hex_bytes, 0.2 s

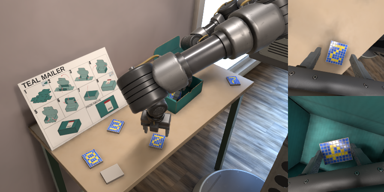R 164 847 1079, -25 97 5, 19 0 98, 73. L 55 814 782, 6 96 26, 97 0 -23, 77. Camera 875, 0 62 78, 100 0 0

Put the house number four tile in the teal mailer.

7F280083B8008008006D08008008008008008004DA
